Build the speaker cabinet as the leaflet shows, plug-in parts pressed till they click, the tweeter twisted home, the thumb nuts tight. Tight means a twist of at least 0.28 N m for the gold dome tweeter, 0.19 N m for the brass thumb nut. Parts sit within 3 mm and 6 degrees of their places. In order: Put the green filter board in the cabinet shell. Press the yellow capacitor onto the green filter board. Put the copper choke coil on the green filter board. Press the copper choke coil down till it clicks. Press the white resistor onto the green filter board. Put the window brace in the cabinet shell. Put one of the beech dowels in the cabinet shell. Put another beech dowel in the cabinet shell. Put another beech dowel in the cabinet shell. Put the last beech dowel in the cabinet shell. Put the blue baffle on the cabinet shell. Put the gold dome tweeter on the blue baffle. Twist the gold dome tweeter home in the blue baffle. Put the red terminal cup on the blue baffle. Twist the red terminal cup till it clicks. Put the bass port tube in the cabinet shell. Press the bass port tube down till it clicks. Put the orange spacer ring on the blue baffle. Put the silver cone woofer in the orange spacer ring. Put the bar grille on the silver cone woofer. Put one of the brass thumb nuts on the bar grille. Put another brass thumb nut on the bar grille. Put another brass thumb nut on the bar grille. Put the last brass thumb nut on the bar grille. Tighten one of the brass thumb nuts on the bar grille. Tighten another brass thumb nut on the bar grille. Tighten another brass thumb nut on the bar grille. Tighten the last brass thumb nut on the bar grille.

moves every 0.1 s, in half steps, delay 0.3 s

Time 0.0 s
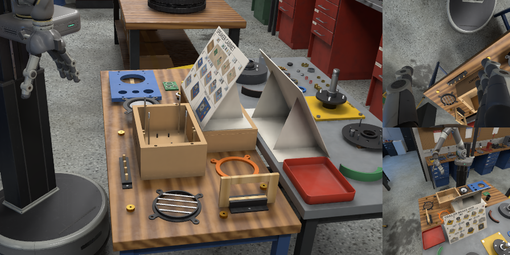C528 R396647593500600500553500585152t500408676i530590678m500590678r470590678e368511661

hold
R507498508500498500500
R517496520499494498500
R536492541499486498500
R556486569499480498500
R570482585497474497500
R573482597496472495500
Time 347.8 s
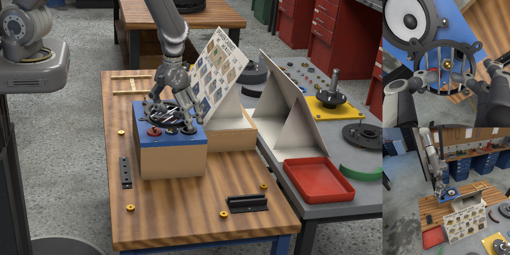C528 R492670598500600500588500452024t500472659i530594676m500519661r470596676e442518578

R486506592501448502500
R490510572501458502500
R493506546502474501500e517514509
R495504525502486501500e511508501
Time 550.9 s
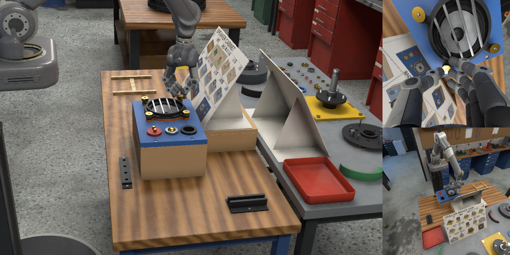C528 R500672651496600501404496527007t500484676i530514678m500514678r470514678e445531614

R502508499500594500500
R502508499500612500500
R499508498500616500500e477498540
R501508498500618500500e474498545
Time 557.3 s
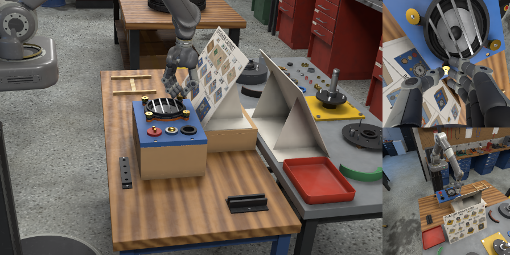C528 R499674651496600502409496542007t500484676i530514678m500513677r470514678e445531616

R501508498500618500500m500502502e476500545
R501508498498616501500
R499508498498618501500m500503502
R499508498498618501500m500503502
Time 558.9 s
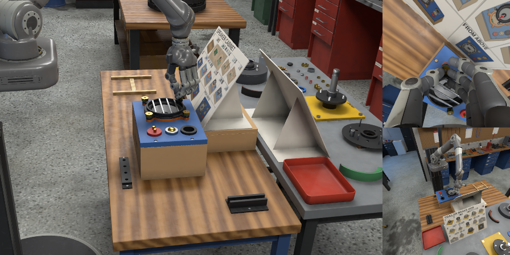C528 R500674651503600497567496426006t500484676i530514678m500513677r470514678e421542659

R500510500501616502500m500507503e487562541
R500510500500616500500m500508504
R500512500500618500500
R501506498500618500500m500501500
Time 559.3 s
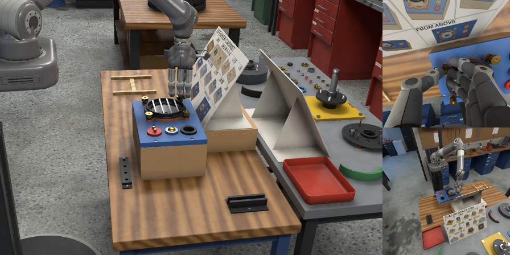C528 R500674651499600496484496401006t500484676i530514678m500513677r470514678e417553669

R499504498500608500500m500497499
R499496498500562500500m500496498
R499488498500506500500t500499501m500495498
R501488498500448500500
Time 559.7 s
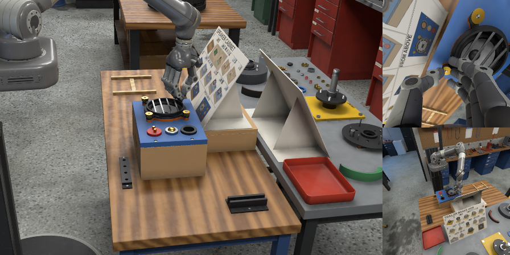C528 R500674651497600497419496441013t500484675i530514678m500520681r470514678e415565675

R500494500500406500500e509458481
R498498501500388500500
R498500501500384500500
R498500501500386500500
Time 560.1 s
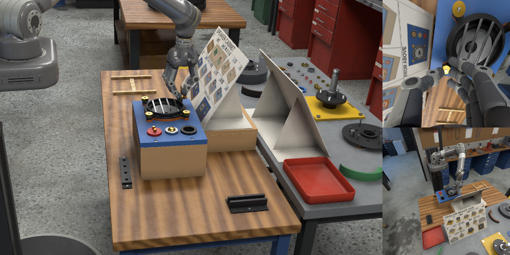C528 R500673651497600498409496458009t500483676i530514678m500515679r470514678e414564675

R500500500500386500500e511454467
R500498500500386500500
R498498501500386500500
R498500499500386500500
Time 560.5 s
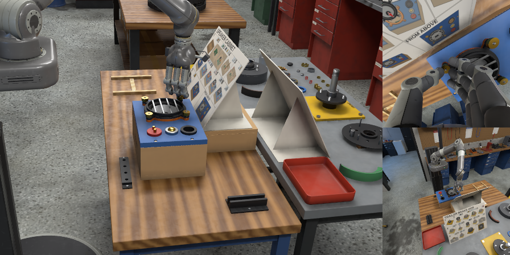C528 R499673651499600496473496404008t500483676i530514678m500515679r470514678e416553669

R499500498500386500500
R500498500500386500500e523460451
R499500498500386500500
R499500498500386500500
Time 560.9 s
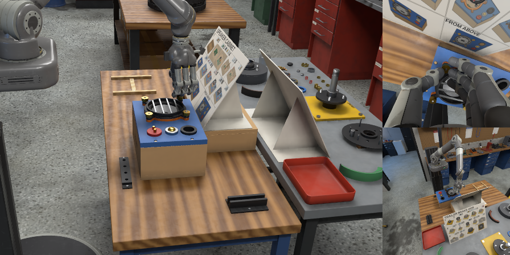C528 R499673651502600496558496418008t500483676i530514678m500515679r470514678e420542660

R499498498502388499500
R499498498500388500500e529478445
R499500498500386500500
R500500500500386500500
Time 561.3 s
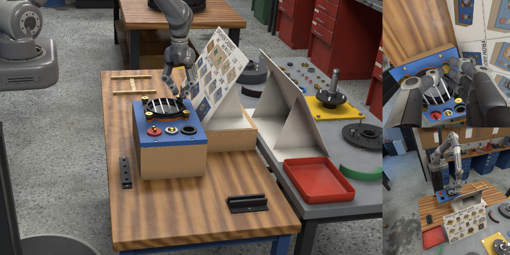C528 R499673651505600499600495493008t500483676i530514678m500515679r470514678e426534648

R502500499500386500500e529492451
R502500499500386500500
R500500500501386502500
R502500499500386500500
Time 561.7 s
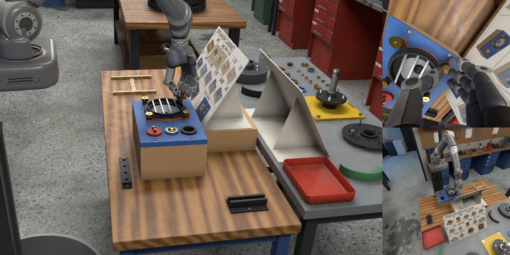C528 R499673651504600503576495564008t500483676i530514678m500515679r470514678e432529635

R504500499500386500500
R500500500500386500500e523506466
R500500500500386500500
R500500500500386500500
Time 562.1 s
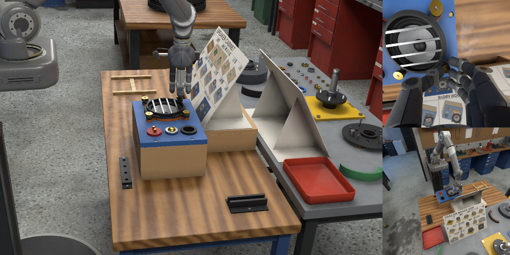C528 R499673651500600504488496599008t500483676i530514678m500515679r470514678e439529625

R500500500500396500500
R500500500500436500500
R501500502500478500500
hold
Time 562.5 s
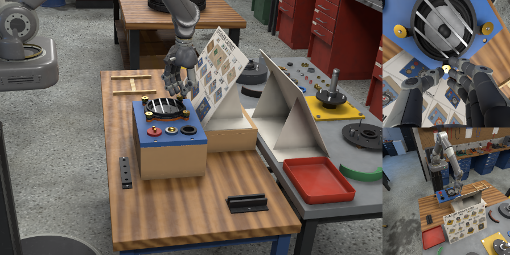C528 R500673651497600503422496562008t500483676i530514678m500515679r470514678e444530617

R500500500
R499502498
R500508500
R500514500500508500500
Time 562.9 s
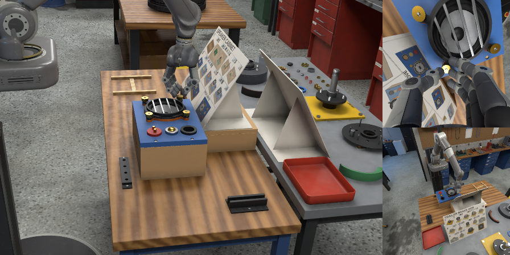C528 R500673651496600501404496526008t500483676i530514678m500515679r470514678e445531614

R500512500500550500500e494502521
R499506498500594500500m500499500e485496532
R499506498500614500500t500501500
R500506500500618500500m500499500
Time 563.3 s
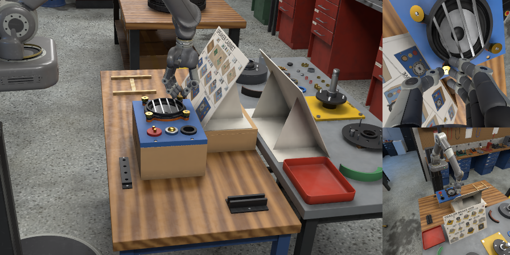C528 R500674651496600501404496529008t500483676i530514678m500515678r470514678e446532615

R499506498500616500500
R499506498500616500500t500501499m500499500e475500547
R500506500500618500500
R500506500498618501500
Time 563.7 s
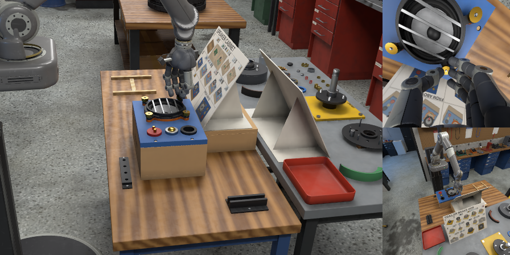C528 R499674651498600504454495588008t500483676i530514678m500514678r470514678e442530621

R500506500499616502500
R500506500500618500500
R499506498500618500500e466516560
R499506498500618500500t500502500
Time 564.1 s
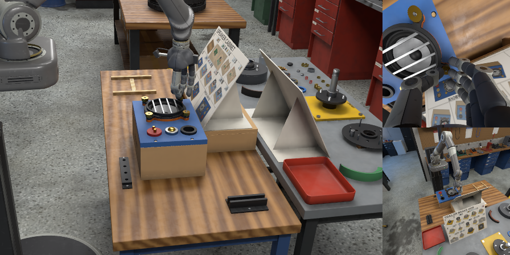C528 R499674651502600504539495592008t500483676i530514678m500514678r470514678e436530632

R500506500498616501500m500499501
R500506500499616502500
R500506500501616502500
R500508500500618500500
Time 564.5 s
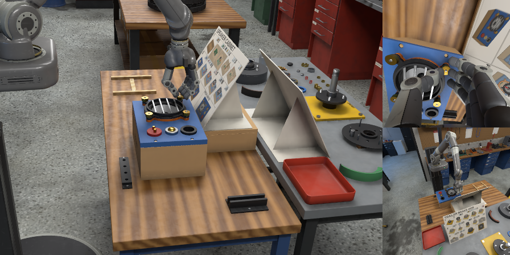C528 R499674651505600502596495527008t500483676i530514678m500514678r470514678e429533643

R499508498498618501500e471550563
R498508501498616501500e474556560
R500508500500618500500e478556553
R499508498501618502500e483556547
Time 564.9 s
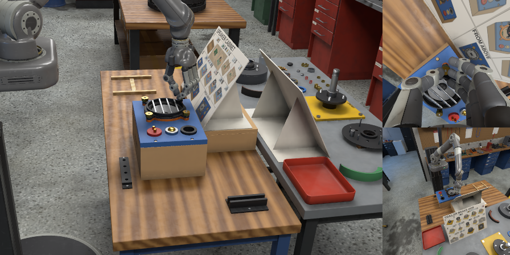C528 R499674651504600498581496442006t500484676i530514678m500513678r470514678e423540656

R500508500501616502500m500501500
R500508500500616500500
R500508500500618500500
R500508500501618502500
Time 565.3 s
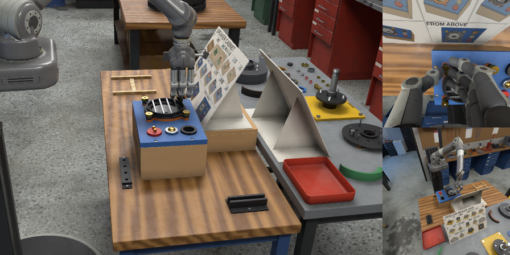C528 R499674651500600496506496400006t500484676i530514678m500513678r470514678e418551667

R502508499501616502500m500500501
R499506498500608500500e490556524
R500498500500562500500
R501490502500506500500
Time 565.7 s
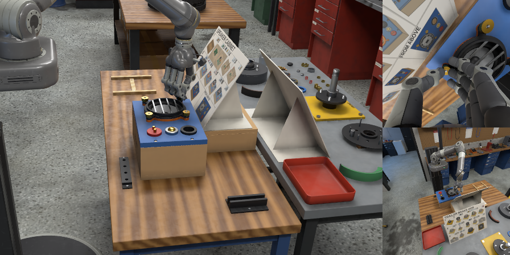C528 R500674651497600497426496433006t500485676i530514678m500514678r470514678e415562674

R500490500500448500500t500499500
R499494498500406500500m500499499
R499498498500388500500m500500499
R498500501500386500500
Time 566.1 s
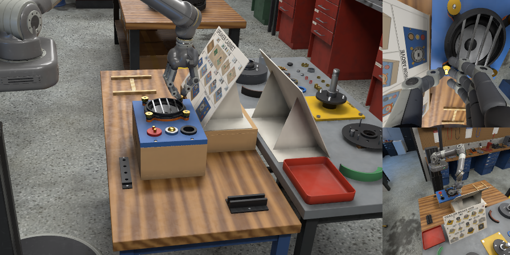C528 R500673651496600499404496472006t500485676i530514678m500515679r470514678e414568676

R498500501500386500500e506452473
R498498501499386498500
R498498501500386500500
R500500500500386500500
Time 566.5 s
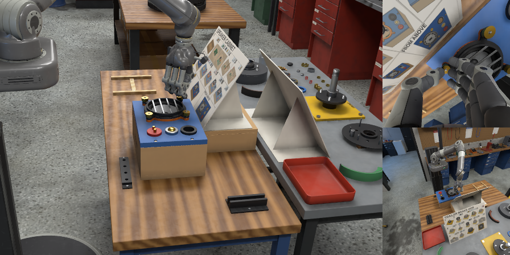C528 R499673651498600496453495412007t500484676i530514678m500514678r470514678e416556671

R499500498500386500500
R498500499500386500500e520456454
R500498500502386499500
R500500500500386500500
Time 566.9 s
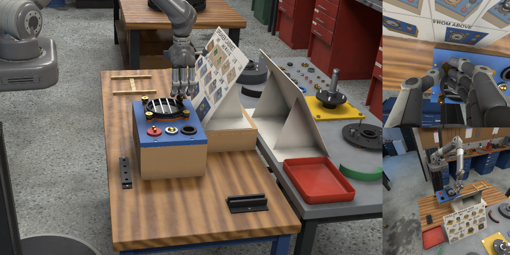C528 R499673651502600496538495408007t500484676i530514678m500514678r470514678e419545663

R499500498500386500500
R499498498500386500500e527472446
R499498498500386500500
R499500498500386500500
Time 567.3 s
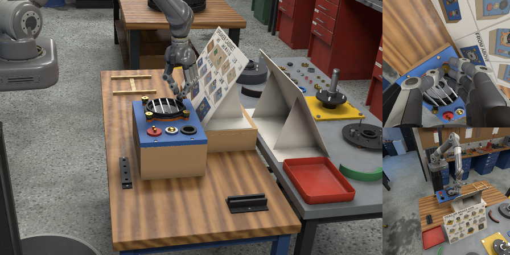C528 R499673651504600498596495471007t500484676i530514678m500514678r470514678e424536651

R501500498500386500500
R501500498500386500500
R502500499500386500500e528496454
R500500500501386502500
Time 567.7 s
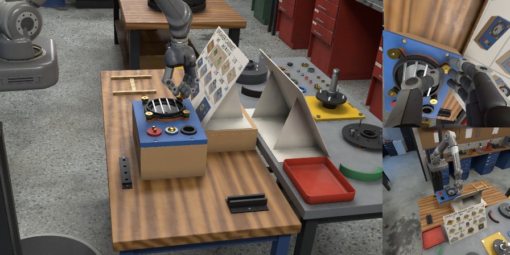C528 R499673651504600502583495555007t500484676i530514678m500514678r470514678e431530639

R501500502501386502500
R502500499500386500500
R501500498500386500500
R500500500500386500500e522506468
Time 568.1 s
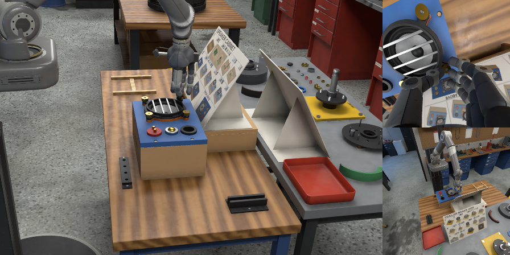C528 R499673651501600504521496598007t500484676i530514678m500514678r470514678e437529628

R501500502500386500500
R501500502500394500500
R502500499500436500500
R500500500500480500500
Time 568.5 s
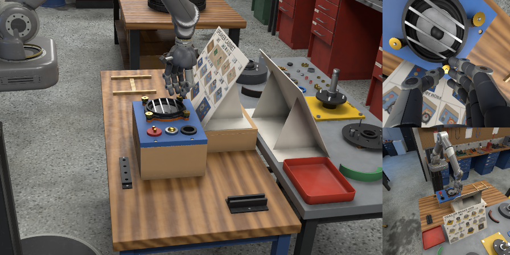C528 R500673651497600503429496571007t500484676i530514678m500514678r470514678e443530619

hold
hold
R499512498
R499520498500508500500
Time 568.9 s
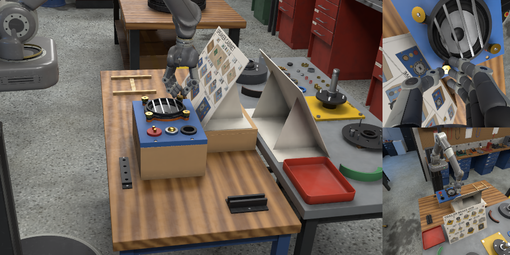C528 R500673651496600501404496527007t500484676i530514678m500514678r470514678e445531615

R500516500500550500500
R502512499500594500500e486500531
R502512499500612500500m500501502e481498539
R501512498500616500500e481498539
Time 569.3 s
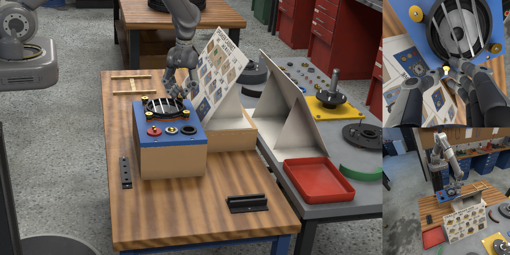C528 R499674651496600501404496529007t500484676i530514678m500514677r470514678e446532615

R501512498500618500500m500501503e479500542
R501512498498618501500
R501512498498618501500
R499514498498618501500m500502503
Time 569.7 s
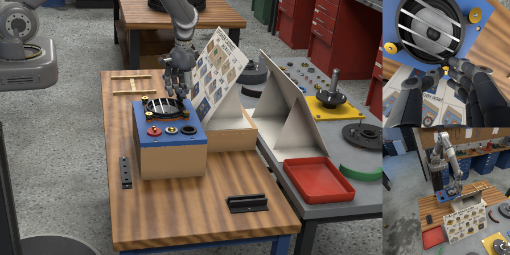C528 R499674651498600504453495588006t500484676i530514678m500513676r470514678e442530622

R499514496498618501500
R499514496498618501500m500503503e471518563
R499514496499618502500m500504503e470524568
R497514497499618502500
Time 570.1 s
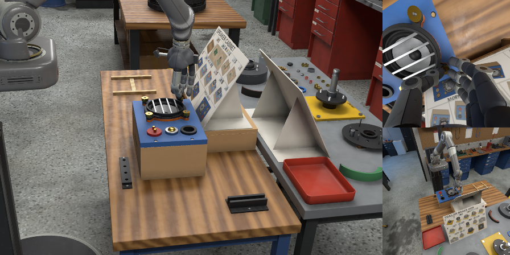C528 R499674651502600505539495592005t500484676i530514678m500512677r470514678e436530631

R497514497499618502500
R498514499499618502500t500500501m500505504
R498516499499618502500m500506504
R496516499499616502500
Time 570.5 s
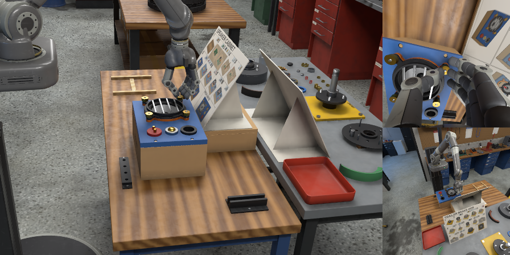C528 R500674651505600502596495527005t500484676i530514678m500512677r470514678e429533644

R496516501499616502500m500507504e475556564
R498516501499618504500m500508504e477560561
R498516501501618502500e483562553
R498516501501618502500m500509504
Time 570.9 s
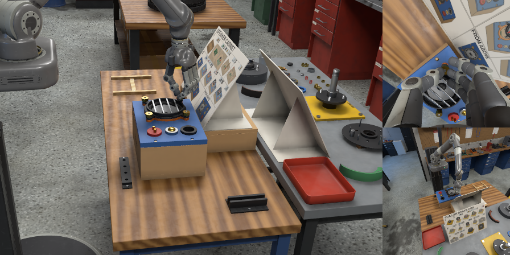C528 R500674651505600498582495442005t500484676i530514678m500512678r470514678e422540656

R498516501501618502500t500500499
R499516502501618502500m500509504
R501516502501616502500m500506502
R501512498500616500500
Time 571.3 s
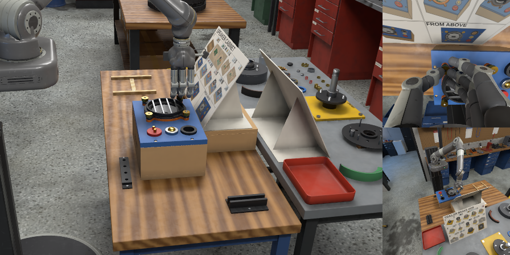C528 R500674651501600495506495400005t500484676i530514678m500512678r470514678e417551667

R501510496500618500500m500497498e494560527
R499510496501610502500m500494498e491560526
R500508500500568500500m500494498e498536513
R499508498500524500500m500495498e501514504
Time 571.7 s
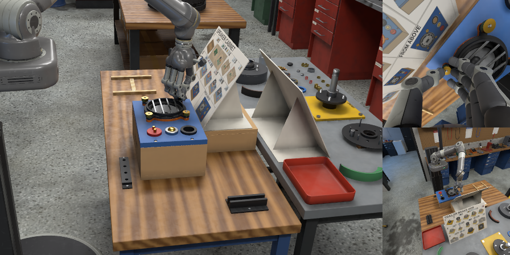C528 R500675651497600497427496432013t500484675i530514678m500521681r470514678e415563674

R500508500501506502500t500505498i500498499m500493497r500498499
Rt500510496i500495498m500492497r500495498
Rt500512495i500494498m500492497r500494498
R500508500t500511495i500495498m500491497r500494498
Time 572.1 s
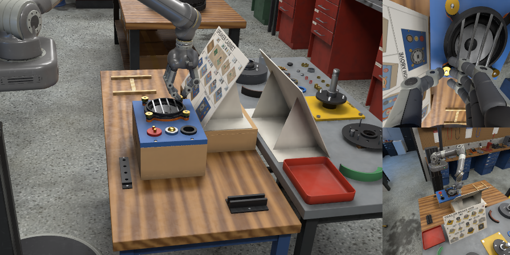C528 R500675651496600499403496478010t500483675i530513678m500516679r470514678e414570677

R500504500t500508497m500492498r500497499
R500492500t500506498i500500501m500493498r500499500
R500480500t500504499i500502501m500494499r500502501
R498472501t500501499i500503501m500495498r500503501
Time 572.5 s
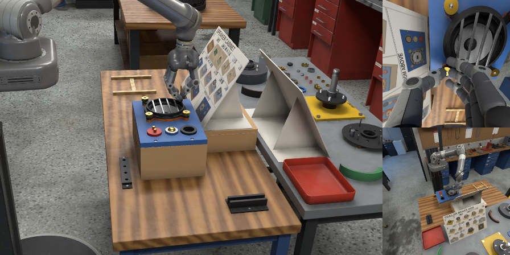C528 R500675651495600499402495479003t500488673i530509676m500515678r470509676e415570677

R498472501t500499500i500503501m500497499r500503501
R500486500t500493503i500505502m500502501r500505502
R502496499m500503501
hold
